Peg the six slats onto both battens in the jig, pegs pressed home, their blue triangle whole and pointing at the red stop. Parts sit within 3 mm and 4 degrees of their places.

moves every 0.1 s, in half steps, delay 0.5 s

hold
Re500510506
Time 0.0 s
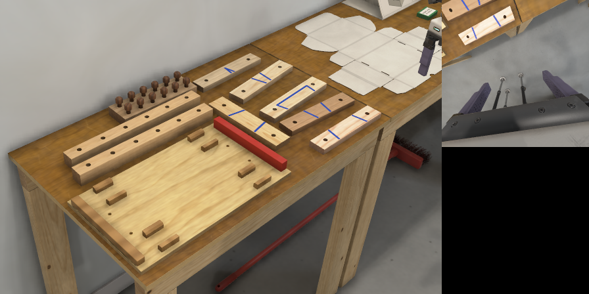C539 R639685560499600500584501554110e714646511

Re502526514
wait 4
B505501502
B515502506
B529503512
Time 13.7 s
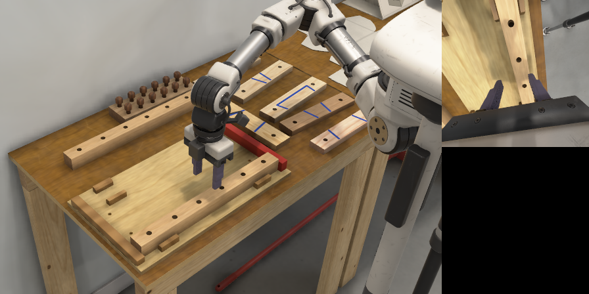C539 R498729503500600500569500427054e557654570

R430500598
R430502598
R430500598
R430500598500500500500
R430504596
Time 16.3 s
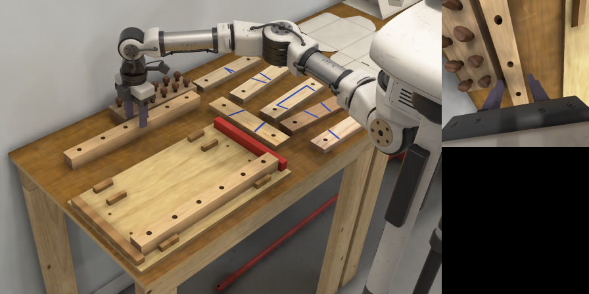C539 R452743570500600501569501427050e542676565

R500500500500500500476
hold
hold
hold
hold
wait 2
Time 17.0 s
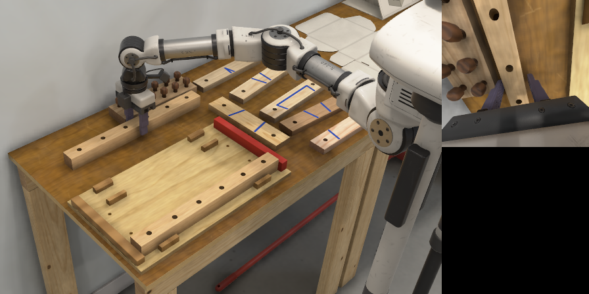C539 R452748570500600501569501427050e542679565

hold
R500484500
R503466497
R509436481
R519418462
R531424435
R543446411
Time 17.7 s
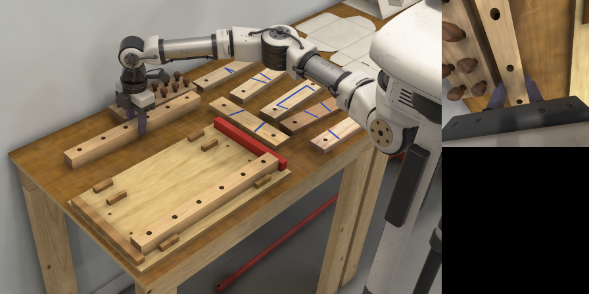C539 R452748570500600500569501427038e542679565

R552472396
R552488390
R551504392
R546512403
R531516433499500498500
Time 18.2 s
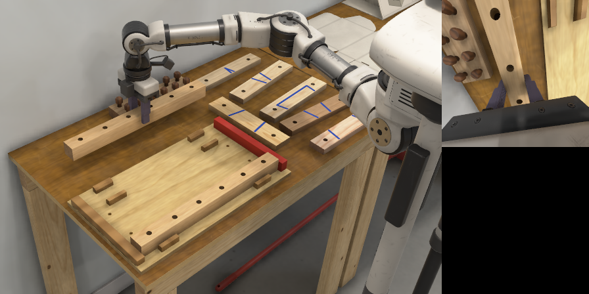C539 R456733560499600501569501427038e546670567

R518518464
R505516487
R500510496
hold
R500500500
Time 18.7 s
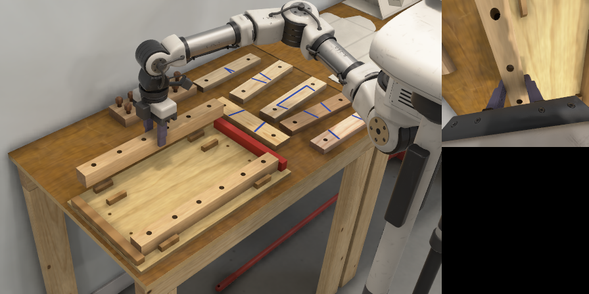C539 R468732535499600501569501427038e552665570

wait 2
R499504498498500501500
R497512497
R497516497
R499514498
R503508501
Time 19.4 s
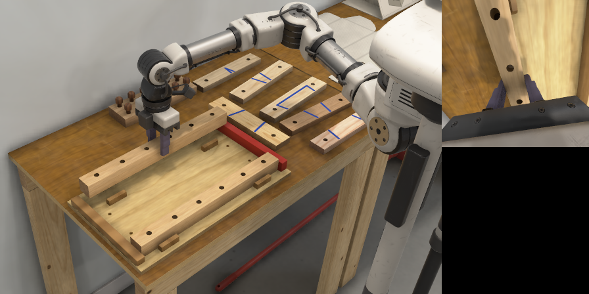C539 R469735532500600500569500427038e551666570

R503506503
R503508503
R500514500
R500518500
R499520498
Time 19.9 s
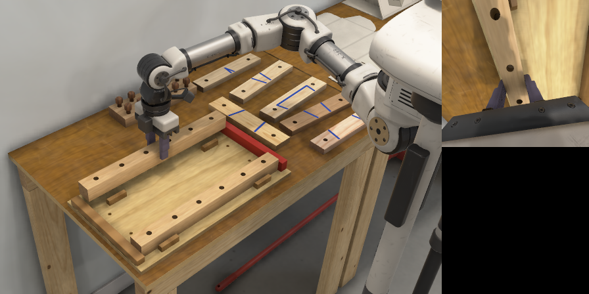C539 R469738532500600499569500427038e551668570

R499518498
R500514500
R500508500
R500504500
hold
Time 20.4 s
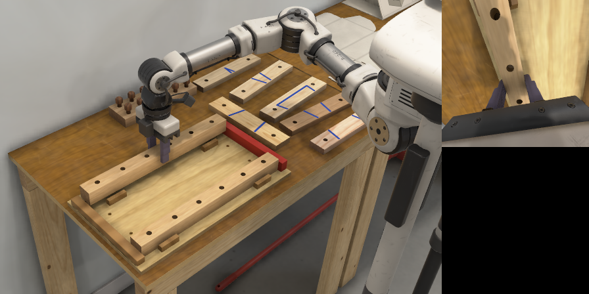C539 R469742532500600500569500427038e551670571

R500500500
hold
hold
R500502500498498501516
hold
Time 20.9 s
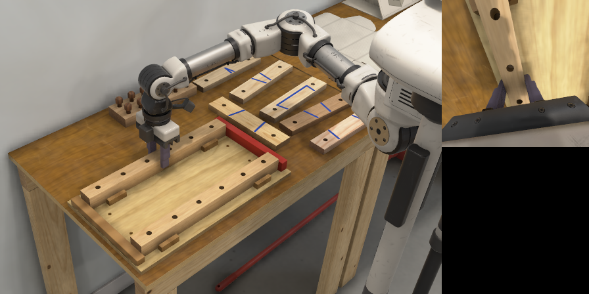C539 R469745532500600500569500427038e550671570

hold
R500502500500500500500
hold
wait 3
R500488500
R500474500
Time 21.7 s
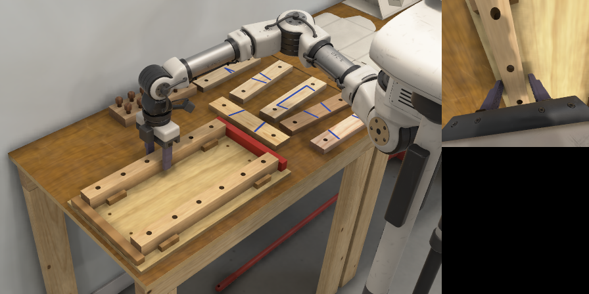C539 R469745532500600500569500428054e550671571

R500450500
R505432502500500500512
R527420508
R553424519
R584446530
R602472538
R613490542
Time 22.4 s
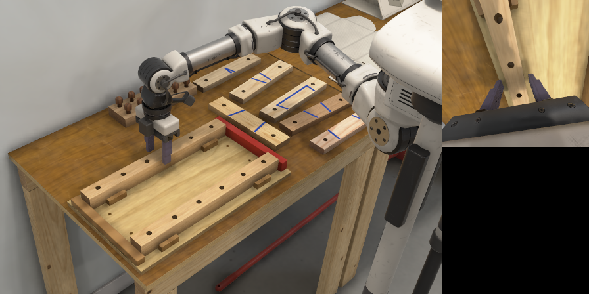C539 R469738532500600500569500428054e551669570

R615498541
R615502541
R615502541501502497500
R615502541
R615502541
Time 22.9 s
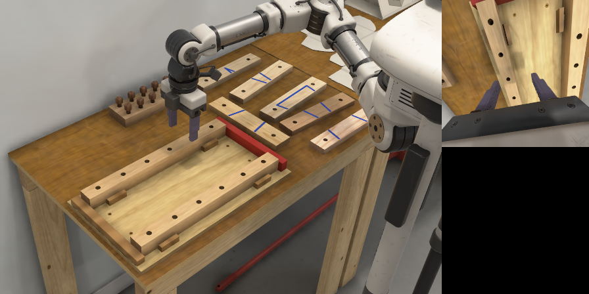C539 R487724538499600499569500428066e567659576

R614502539
R614500539
R612500540
R613500542
R613502542
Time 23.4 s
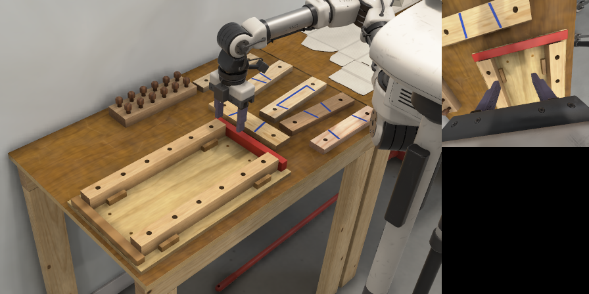C539 R515724549500600500568500427066e597658582

R614500539
R614500539
R612500540
R612502540
R612502540501502497500
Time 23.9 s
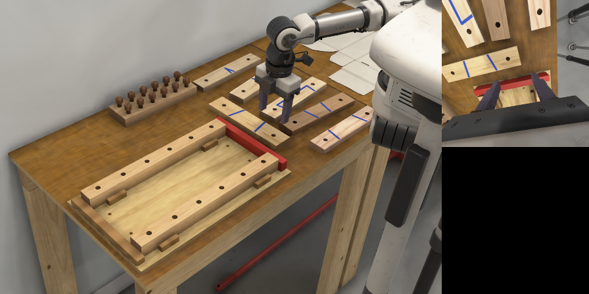C539 R544724559500600500568500427066e630659577

R610506541
R605516539
R585534532
R561548522
R531544511
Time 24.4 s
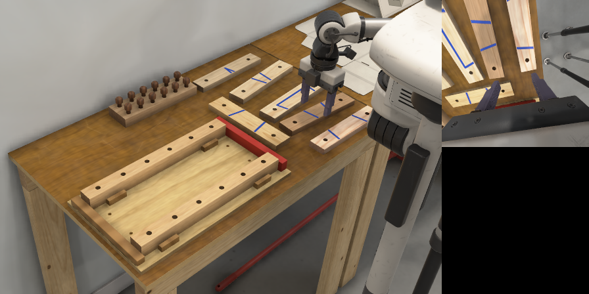C539 R575724570500600500568500427066e665665555

R510530504500500500500
R500516500
R500508500
R500504500
hold
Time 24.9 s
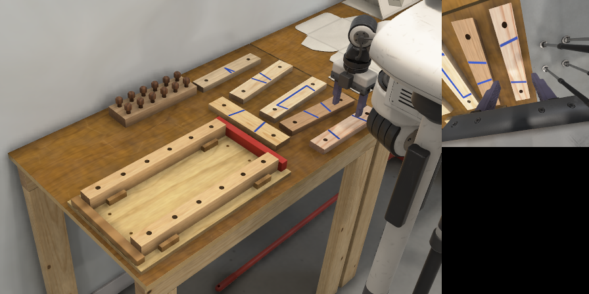C539 R594732577500600500568500426066e676671541

hold
hold
R501516502
R502534504
R499548503
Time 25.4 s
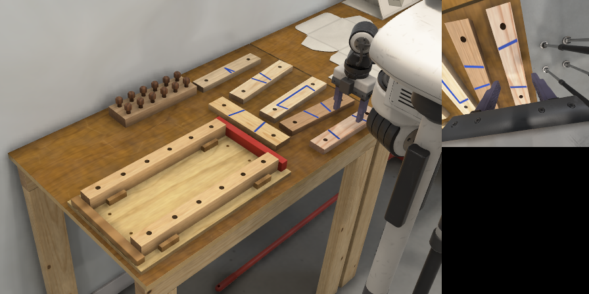C539 R595735577500600500568500427066e677673540

R499550503
R500548500e503532501
R500542500
R500530500
R499518503
R500510500
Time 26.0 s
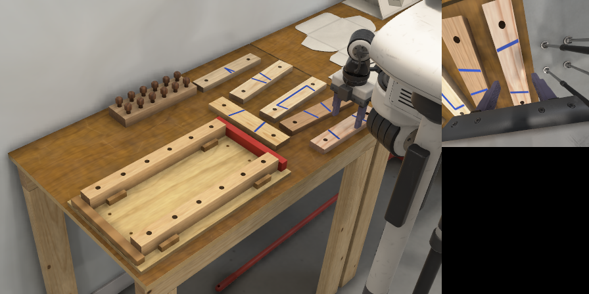C539 R595742578500600500568500427066e677676540

hold
hold
R500498500500500500472
hold
R500500500
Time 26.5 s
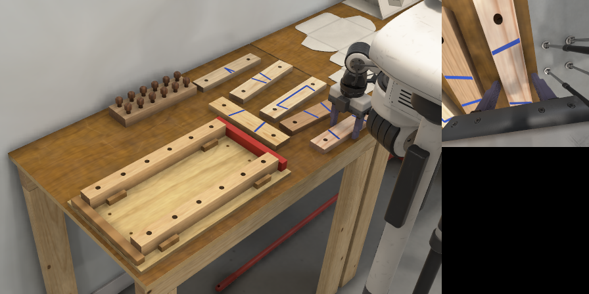C539 R595750578500600500568500427066e677681541

hold
hold
hold
hold
hold
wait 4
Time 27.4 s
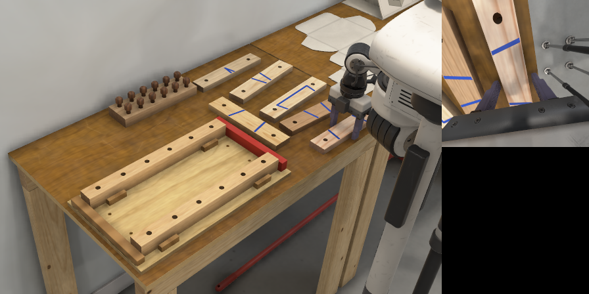C539 R595751578500600500568500427060e677682541

R500488500
R500474500
R497450497500502500500
R488430492500504500500
R469414483500510500500
R449412471500516500500
R427428459500524500500
R409452449500530500500
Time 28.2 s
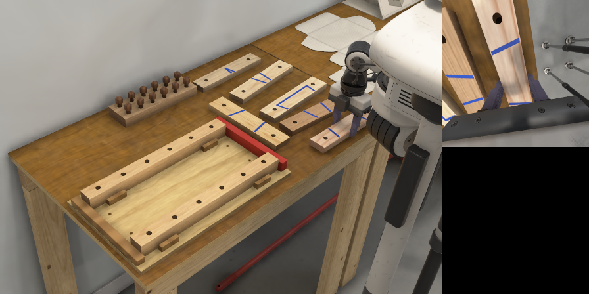C539 R595748578500600500568500427049e677680541

R396478443500534500500
R394492442500536500500
R393500441501536502500e397474586
R393500441501536502500
R393502441499536503500
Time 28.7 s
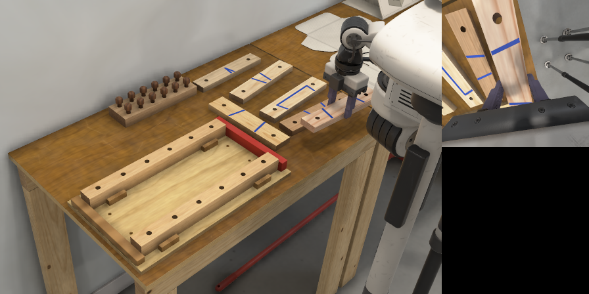C539 R585729573500600500559500419049e672669547

R393500441499538503500
R395500440501538502500
R397498439500536500500
R394500438500536500500
R394498438499536503500e359502520
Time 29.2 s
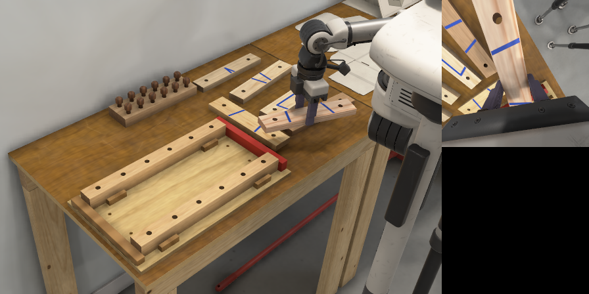C539 R558726558501600501532500405049e648660568

R395498435501536502500e359522515
R397498435499536503500e364518502
R397500435500536500500e365500487
R395500435500536500500
R397498435501536502500
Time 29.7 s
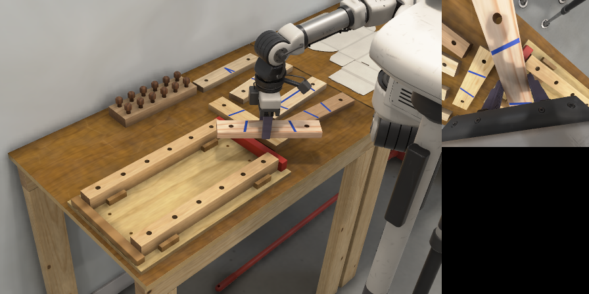C539 R532726542501600500501500400049e613652579

R397498435501536502500
R398498432501536502500
R398498432498536501500
R398500432498536501500
R401502435499536503500
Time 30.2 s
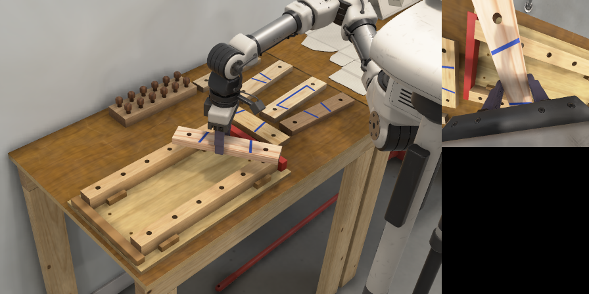C539 R503726524501600500467500406049e572654576

R413506441501532502500
R428512452501526502500
R453516470500516500500
R478518488
R495512498
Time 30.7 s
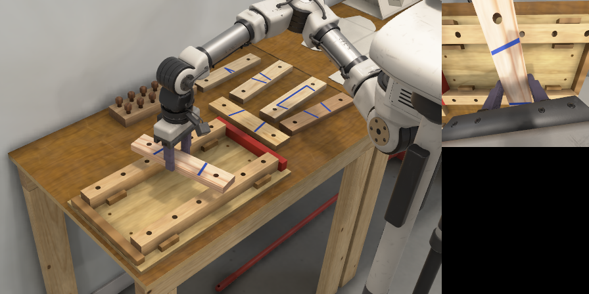C539 R480726509501600500442500419049e549654565

R500508500
hold
hold
hold
R499510503498502501500
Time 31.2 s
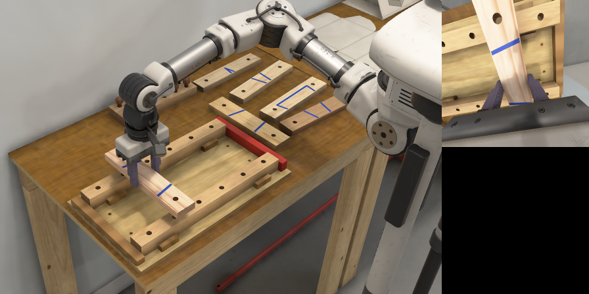C539 R464729498501600500427501431049e535657553

R499520503
R498528501
R499528498
R499522498
R500516500
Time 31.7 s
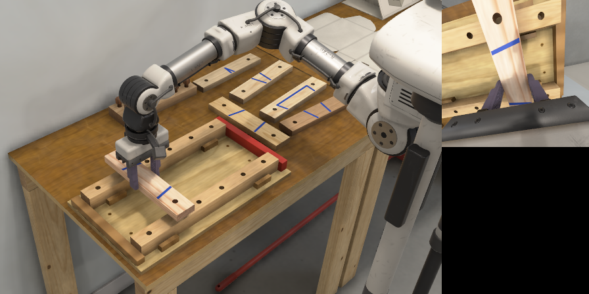C539 R464731498500600500427500431049e535658554

R501508502
R501506502500500500513
R500502500
hold
hold
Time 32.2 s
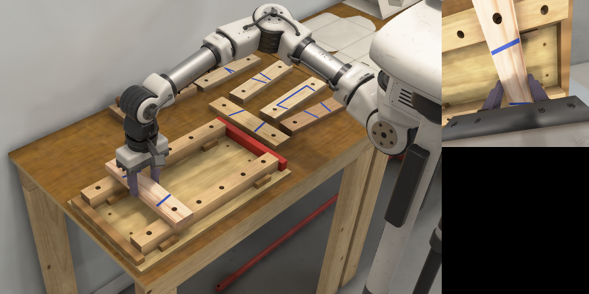C539 R464737498500600499427500432049e534660554

hold
hold
R500488500
R500474500
R501454502
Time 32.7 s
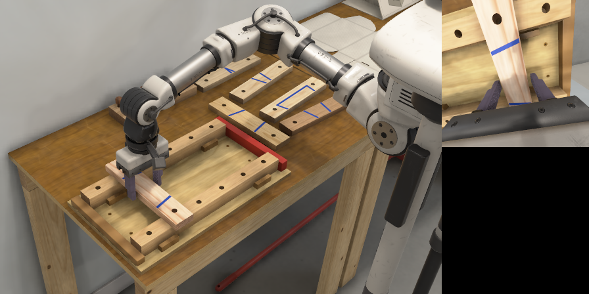C539 R464738498500600499427500432062e534661554

R501446502
R500448500
R500462500
R499480498
hold
R500500500
hold
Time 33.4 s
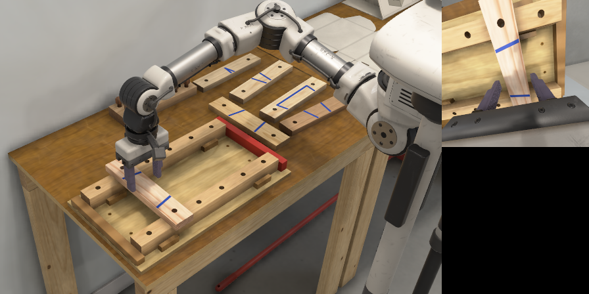C539 R464729498500600499427499432062e536656554

hold
B504498500
B515494501
B531489501
B544484502
B550482502
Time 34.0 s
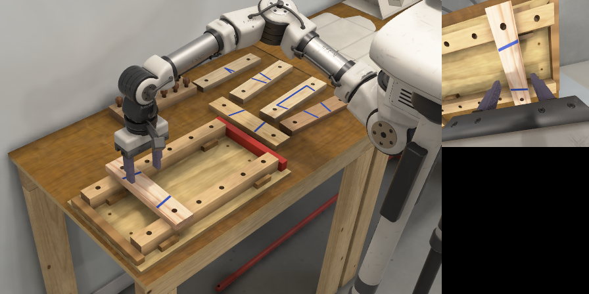C539 R464725498500600499427500432062e536655553

B547483502
B537487501
B520493501
hold
hold
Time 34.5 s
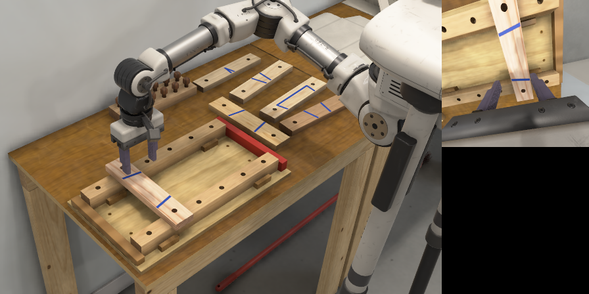C539 R460725507500600499427500432062e531655563

hold
hold
hold
hold
R508500514500494500500
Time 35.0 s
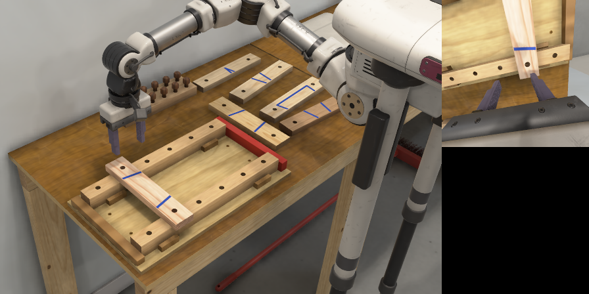C539 R452725522500600499427499431062e524655578

R516502532500488500503
R529502564500478500500
R541502587500470500500
R550502605500462500500
R552502609500460500500
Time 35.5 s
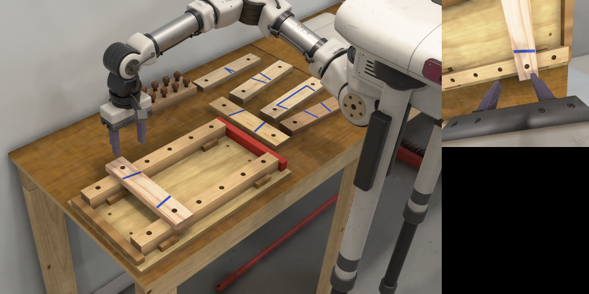C539 R453725521500600499427500431062e524655577

R552504610500460500500
R552504610500460500500
R552504610500458500500
R552502610500458500500
R552502610502460499500
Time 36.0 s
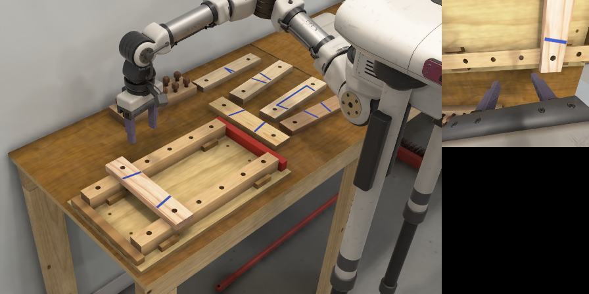C539 R461726538500600499443499418065e536655588

R552502610502460499500
R551504611502460499500
R551504611500458500500
R551502613500458500500
R553502612500458500500
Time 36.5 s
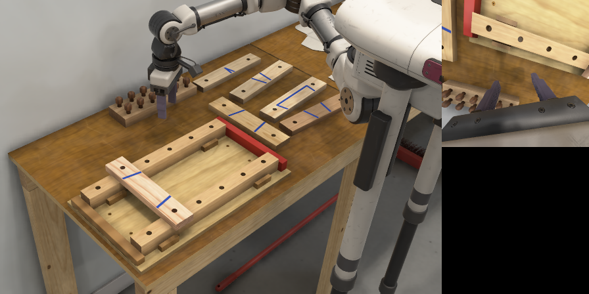C539 R474726566500600499476499403065e558658601

R552502610500460500500
R552504610500460500500
R551504611502460499500
R551504611502458499500
R551502611502458499500
